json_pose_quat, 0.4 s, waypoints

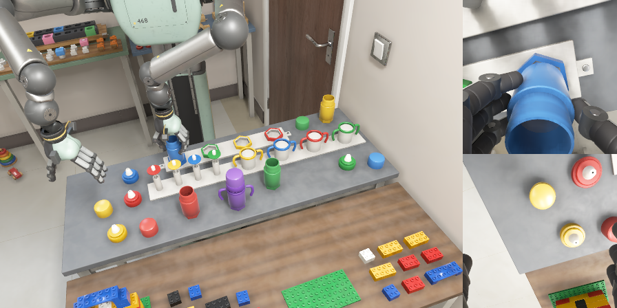R 616 -242 214, 0 0 -100, 0 100 0, 126, tips 0 -75 145, 23 74 147, 0 74 147, -23 74 147. L 376 2 82, 0 3 -100, -6 -100 -3, 53, tips 0 36 143, 23 -24 146, 0 -34 147, -23 -26 146. Base. Camera 1356 236 933, -73 -2 -68, 4 100 -7
{"right": {"position": [0.616, -0.242, 0.214], "rotation": [0.001, 0.000, -1.000, 0.000], "gripper": 0.126, "thumb": [0.000, -0.075, 0.145], "index": [0.023, 0.074, 0.147], "middle": [0.000, 0.074, 0.147], "ring": [-0.023, 0.074, 0.147]}, "left": {"position": [0.376, 0.002, 0.082], "rotation": [0.014, -0.999, 0.030, -0.002], "gripper": 0.053, "thumb": [0.000, 0.036, 0.143], "index": [0.023, -0.024, 0.146], "middle": [0.000, -0.034, 0.147], "ring": [-0.023, -0.026, 0.146]}, "base": [0.000, 0.000, 0.000]}

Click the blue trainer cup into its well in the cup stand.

{"right": {"position": [0.616, -0.242, 0.213], "rotation": [0.001, 0.000, -1.000, 0.001]}, "left": {"position": [0.375, 0.001, 0.091], "rotation": [0.012, -0.999, 0.029, -0.002], "gripper": 0.062, "thumb": [0.000, 0.042, 0.144], "index": [0.023, -0.035, 0.146], "middle": [0.000, -0.041, 0.147], "ring": [-0.023, -0.036, 0.146]}}
